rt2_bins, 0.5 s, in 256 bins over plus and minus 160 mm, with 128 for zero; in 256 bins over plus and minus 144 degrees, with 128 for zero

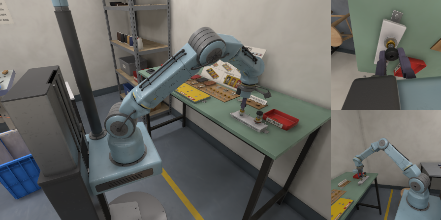R 648 -21 936, 0 -1 -100, 77 64 -1, 24. Base. Camera 24 -607 1386, 29 81 -52, 93 -35 -3

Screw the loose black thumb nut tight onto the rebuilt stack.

0 127 137 128 128 128 77 191 128 128 128
